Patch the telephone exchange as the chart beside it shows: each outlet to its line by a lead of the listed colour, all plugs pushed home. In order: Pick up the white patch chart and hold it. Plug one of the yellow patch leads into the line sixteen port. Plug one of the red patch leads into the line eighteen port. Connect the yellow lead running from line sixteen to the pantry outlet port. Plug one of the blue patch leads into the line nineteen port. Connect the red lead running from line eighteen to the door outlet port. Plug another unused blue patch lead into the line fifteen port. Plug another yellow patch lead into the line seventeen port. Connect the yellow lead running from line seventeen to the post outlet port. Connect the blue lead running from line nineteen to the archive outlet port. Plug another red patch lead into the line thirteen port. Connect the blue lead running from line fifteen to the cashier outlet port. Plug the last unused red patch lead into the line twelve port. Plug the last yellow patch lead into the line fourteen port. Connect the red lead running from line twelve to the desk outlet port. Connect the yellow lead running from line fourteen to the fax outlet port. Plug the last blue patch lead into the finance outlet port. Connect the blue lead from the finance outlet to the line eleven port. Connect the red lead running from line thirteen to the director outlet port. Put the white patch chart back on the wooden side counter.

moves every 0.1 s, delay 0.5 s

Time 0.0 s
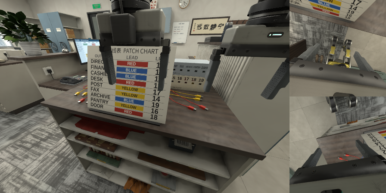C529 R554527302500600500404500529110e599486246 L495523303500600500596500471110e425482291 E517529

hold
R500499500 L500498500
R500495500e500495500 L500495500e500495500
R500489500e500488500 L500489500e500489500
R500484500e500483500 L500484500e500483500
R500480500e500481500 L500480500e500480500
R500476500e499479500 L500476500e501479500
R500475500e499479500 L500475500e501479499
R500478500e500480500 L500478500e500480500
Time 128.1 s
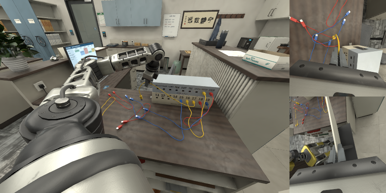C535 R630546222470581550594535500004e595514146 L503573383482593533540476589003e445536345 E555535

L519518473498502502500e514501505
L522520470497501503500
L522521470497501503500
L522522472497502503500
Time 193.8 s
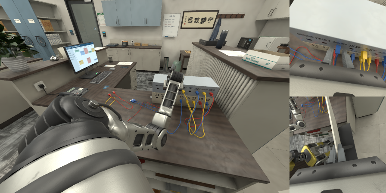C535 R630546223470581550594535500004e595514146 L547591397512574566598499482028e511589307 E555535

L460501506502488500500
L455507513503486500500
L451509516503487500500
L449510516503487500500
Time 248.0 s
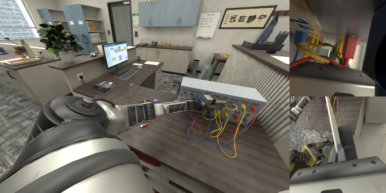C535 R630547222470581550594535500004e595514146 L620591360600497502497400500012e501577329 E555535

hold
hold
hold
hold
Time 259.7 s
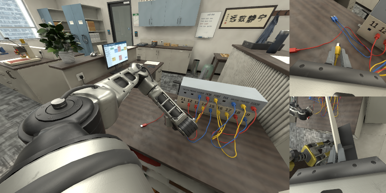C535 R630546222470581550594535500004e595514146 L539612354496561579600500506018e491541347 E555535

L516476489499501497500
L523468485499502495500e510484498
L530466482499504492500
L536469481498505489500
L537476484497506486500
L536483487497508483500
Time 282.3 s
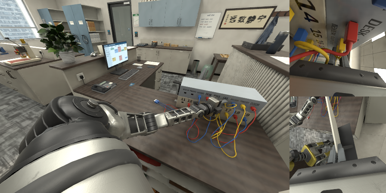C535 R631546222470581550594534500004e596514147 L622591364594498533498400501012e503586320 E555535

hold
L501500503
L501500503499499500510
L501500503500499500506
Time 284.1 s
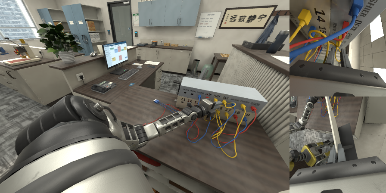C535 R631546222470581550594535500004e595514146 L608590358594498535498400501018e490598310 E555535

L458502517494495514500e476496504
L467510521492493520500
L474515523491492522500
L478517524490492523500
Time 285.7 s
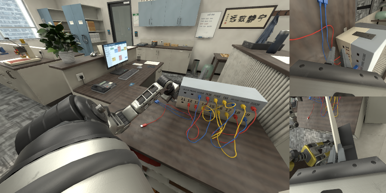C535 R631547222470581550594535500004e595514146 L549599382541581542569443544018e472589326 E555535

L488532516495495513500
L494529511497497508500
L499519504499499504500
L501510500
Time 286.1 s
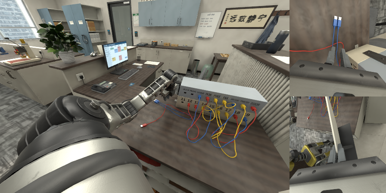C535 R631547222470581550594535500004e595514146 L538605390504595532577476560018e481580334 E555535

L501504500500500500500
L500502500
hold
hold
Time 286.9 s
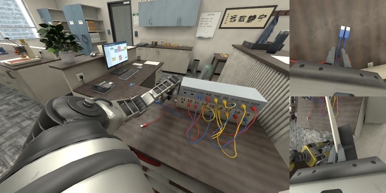C535 R631547222470581550594535500004e595514146 L533619396480595523574500567018e491574335 E555535

Le496496504
Le492491508
Le491489510
Le491488510
L500500500e492487509
Le493487508
Le494487508
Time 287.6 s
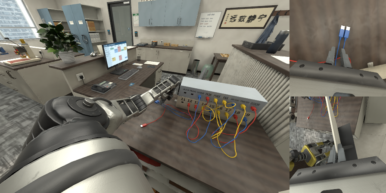C535 R631547222470581550594535500004e595514146 L533619396480595523575500567018e491574336 E555535

Le495486508
Le496485507
Le497485507
Le497486506
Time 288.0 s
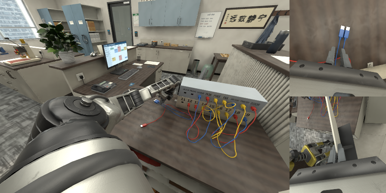C535 R631547222470581550594535500004e595514146 L533619396480595523575500567018e487569340 E555535

Le498486505
Le498487504
hold
hold
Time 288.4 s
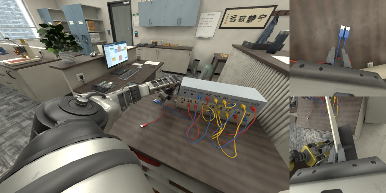C535 R631547222470581550594534500004e595514146 L533619396479595523574500567018e485562343 E555535

hold
L499507500500500500496
L499514500
L500516499
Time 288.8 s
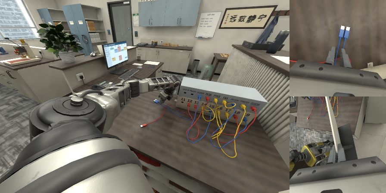C535 R631547222470581550594534500004e595514146 L533619396480595523574500567018e484556346 E555535

L500514499
L500509500
L500504500
hold
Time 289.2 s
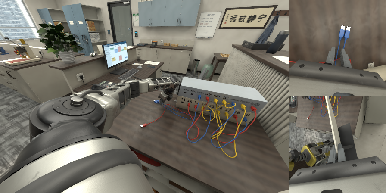C535 R631547222470581550594535500004e595514146 L533621396480595523574500567014e484556345 E555535

hold
L500502500500500500486
hold
hold
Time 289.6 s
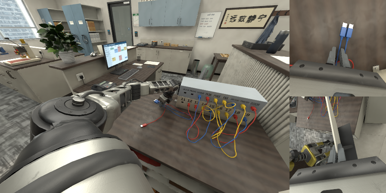C535 R631547222470581550594534500004e595514146 L533626396480595523574500567014e485559345 E555535

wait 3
L498498496
L496493490500501500500
L493493484500503500500
L491497480500506500500
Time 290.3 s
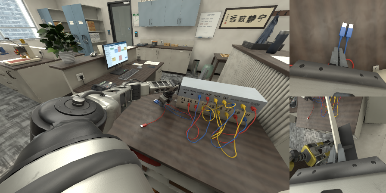C535 R631547222470581550594535500004e595514146 L533625396480595523574500567003e485559345 E555535

L491504483
L493508490500502500517
L497506496
hold
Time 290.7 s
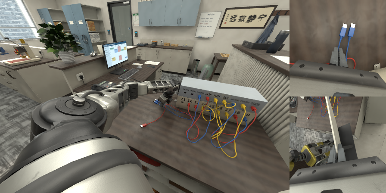C535 R631547222470581550594535500004e595514146 L532624392480595523575500566003e482559345 E555535

L499501499
hold
hold
L500500500499500500508
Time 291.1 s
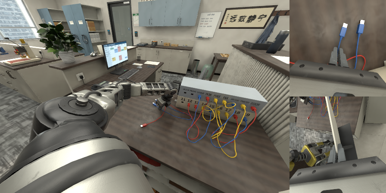C535 R631547222470581550594535500004e595514146 L529625387482595525579499561019e474559346 E555535

L500495500
L499489501501500501500
L496483506506500504500
L493481510510501508500e503491503
L491486513514501511500
L490492516516501512500
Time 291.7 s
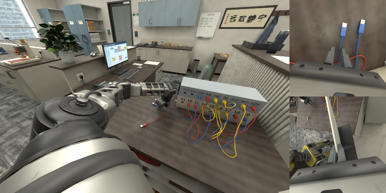C535 R631547222470581550594535500004e595514146 L529625386481595524579500561028e474559346 E555535

L489495517516502512500
L488496517515501511500
L490497514510501507500
L494498509505501504500
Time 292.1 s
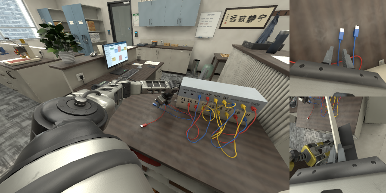C535 R631546222470581550594535500004e595514146 L527619388476592532580500561028e474556347 E555535

L496499505503500502500
L498500503502500501500
hold
hold
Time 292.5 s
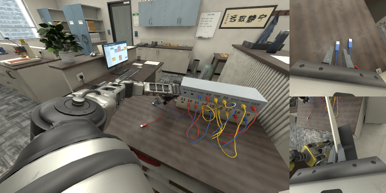C535 R631546222470581550594535500004e595514146 L523616396461576553581500559028e477557346 E555535

hold
hold
hold
hold
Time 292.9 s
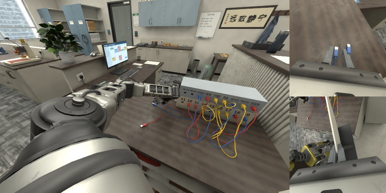C535 R631546222470581550594535500004e595514146 L521616399459571557581500559028e477557346 E555535

hold
L500503499500499500500
L500508499500497500500
L500514499500496500500
L501517498500496500500
L501515498500497500500
L500511500
L500506500
L500503500500500500472
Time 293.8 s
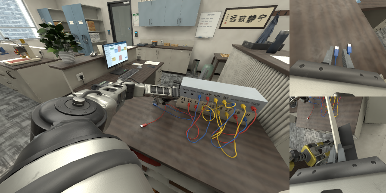C535 R631546222470581550594535500004e595514146 L521617398457571556580500560028e478558346 E555535

L500501500
hold
hold
L499499500
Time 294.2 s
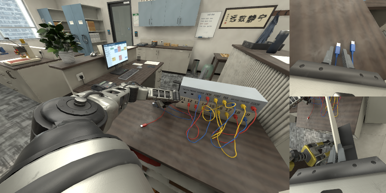C535 R631546222470581550594535500004e595514146 L521624398455571554577500564028e482561344 E555535

L499493500
L499484499
L501470493500502500500e490484507
L505461486500506500500
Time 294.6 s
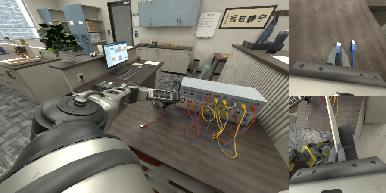C535 R631546222470581550594535500004e595514146 L521624398455571554577500564014e482561344 E555535

L512465482500515500500
L520473480500524500500
L526478473500529501500
L530478466500531501500
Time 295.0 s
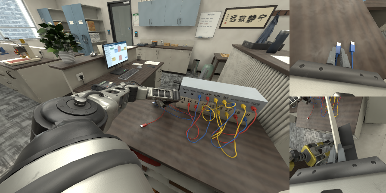C535 R631546222470581550594535500004e595514146 L521621398455571555577500564014e481560345 E555535

L531478462500531500500
L531479462500530500500e494490502
L532481463500531500500e496489502
L533483466499530500500
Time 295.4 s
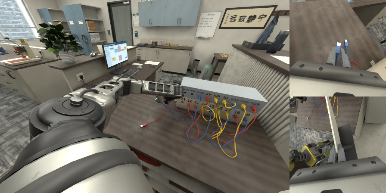C535 R631546222470581550594535500004e595514146 L526606390469571563590500545014e473553348 E555535

L539484474499526500500
L545486484500520500500
L546490501500510500500
L544495515500503500500
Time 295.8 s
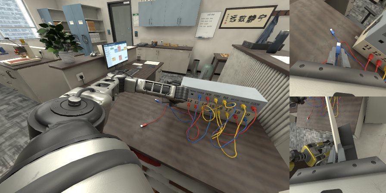C535 R631546222470581550594535500004e595514146 L540597374501570571600500499014e469549348 E555535

L537501523e530500496
L527505525500500499500e520498497
L516506521
L508505515
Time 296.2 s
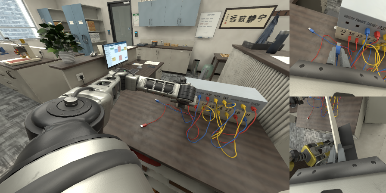C535 R631546222470582550594534500004e595514146 L557590362528571565592500460014e473548349 E555535

L503504509
L501502504
hold
hold
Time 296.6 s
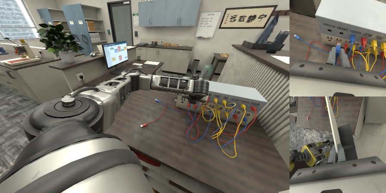C535 R631547222470581550594535500004e595514146 L573589371530571564591501458014e486548347 E555535

hold
hold
hold
hold
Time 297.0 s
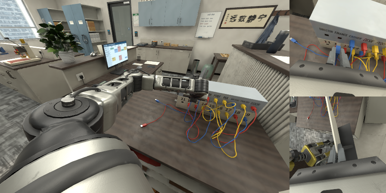C535 R631546222470581550594535500004e595514146 L576591375530571564591500458014e488548347 E555535

hold
L500500502
L501500504
L502500504
L502500504
L502499505499500501500
L502499506
L502500505500500500500
L502500505
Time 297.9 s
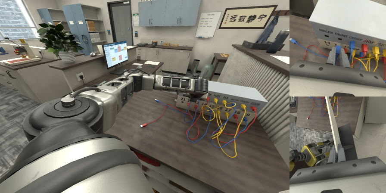C535 R631546222470581550594535500004e595514146 L576591376530571564591500458014e488548347 E555535

L502500505
L502500505
L502501506
L502501507
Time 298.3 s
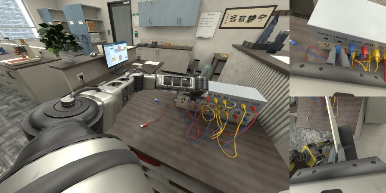C535 R631546222470581550594535500004e595514146 L577591379529572563591500458014e489548346 E555535

L502501508
L503501509
L503501510
L504501511
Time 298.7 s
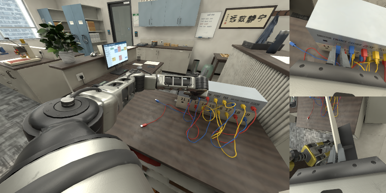C535 R631546222470581550594534500004e595514147 L579591380529571564591500458014e490548346 E555535

L503501509
hold
hold
L501501505
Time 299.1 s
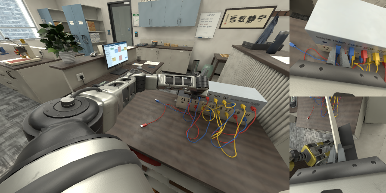C535 R631546222470581550594534500004e595514147 L580591382529572563591501458014e491548346 E555535

L500501502501500499514
L500501502501500499500
hold
hold
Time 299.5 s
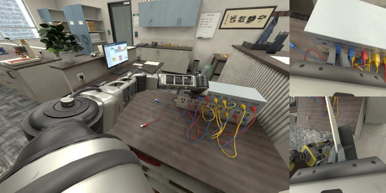C535 R631546222470581550594534500004e595514147 L580591383529572563591501458014e492548346 E555535

L499499498
L497495495
L496489490
L498481479500500500497
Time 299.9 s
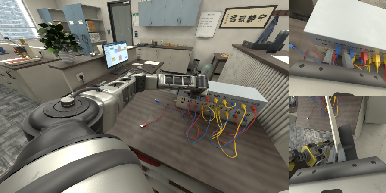C535 R631546222470582550594535500004e595514146 L579591383529572563591500458028e491548346 E555535

L502476469
L514481463e517491496
L526490462500500500500
L533498470
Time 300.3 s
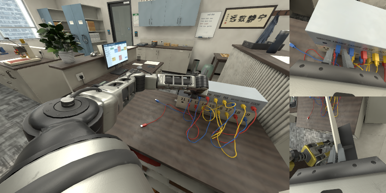C535 R631546222470581550594535500004e595514146 L579590381529571564591500458028e490548346 E555535

L532504483
L525509503501500499500
L518513520
L513515525500500500500
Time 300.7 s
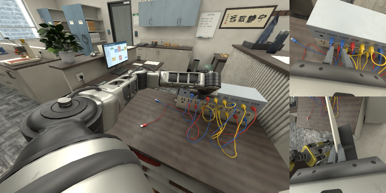C535 R631546222470581550594534500004e595514146 L583581367530571564590500457025e493545346 E555535

L510514521
L506511514
L503509509
L501506505
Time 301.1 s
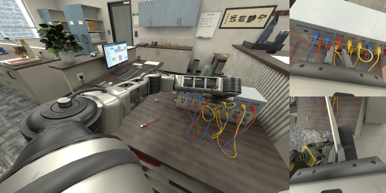C535 R631547222470581550594535500004e595514146 L595584363530571564591500458025e507546340 E555535

L500504502
hold
hold
L500499500500500500475
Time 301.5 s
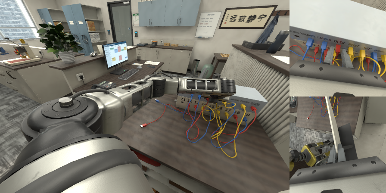C535 R631547222470581550594535500004e595514146 L599590371529571564591500458025e510548337 E555535

hold
hold
L500500500
hold
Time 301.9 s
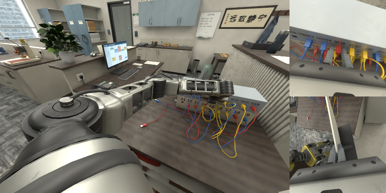C535 R631547222470581550594535500004e595514146 L599591372530571564591500458025e511549337 E555535

hold
L501500501
L501500503
L502500506
L503500508
L504500509
hold
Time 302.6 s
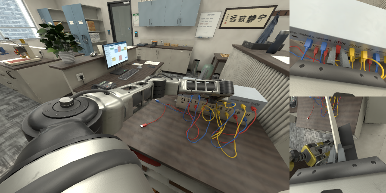C535 R631547222470581550594535500004e595514146 L599591372529571564591501458014e511549336 E555535

hold
L503500509
L502500505
L500500502501500498514
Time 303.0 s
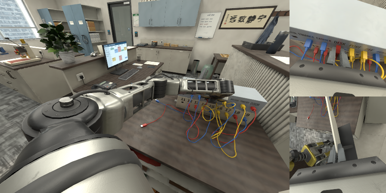C535 R631546222470581550594534500004e595514147 L600591373529572564591501458014e512549336 E555535

hold
L500500502
L500500499501501500500
L499499499e499495502
L498493497e497493503
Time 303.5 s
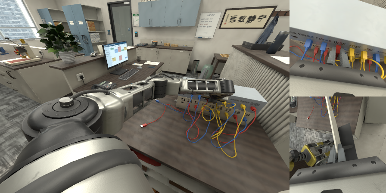C535 R631546222470581550594534500004e595514147 L600591373529572564591501458014e512549336 E555535

L497485494
L495472488500499500500
L490463485500498500500
L477469492500493500500
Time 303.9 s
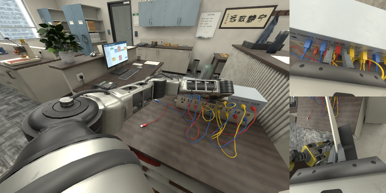C535 R631547222470581550594535500004e595514146 L600591373530571564591500458028e511549336 E555535

L465481502500487500500
L458496512499484500500
L456508519500483500500e479502510
L454515521500482500500e476502510
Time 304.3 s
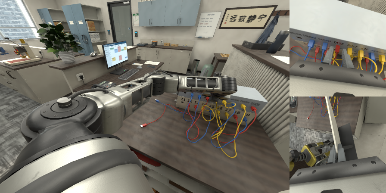C535 R631547222470581550594535500004e595514146 L598584370530571564591500458028e510546338 E555535

L454516521500482500500e478506508
L455515521500482501500e480508506
L456514521500482500500e482507505
L458514520500482500500e483506504
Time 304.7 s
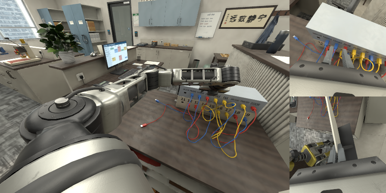C535 R631547222470581550594535500004e595514146 L585575369519571568596500473028e503543342 E555535

L460514522500482500500e485505503
L461515526500483500500e485503503
L461517530500484500500
L462518533500484500500
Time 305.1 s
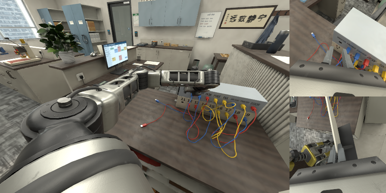C535 R631546222470581550594535500004e595514146 L565582379500570571600500500028e493545346 E555535

L465518535500484500500
L469522533500485500500
L475529528500487500500
L484538518500492500500
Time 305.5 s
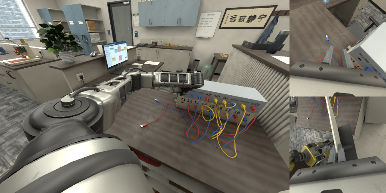C535 R631547222470581550594535500004e595514146 L547588389481570568596500527028e485547347 E555535

L493541510500497500500e510513494
L499532504
L501519501
L501510500
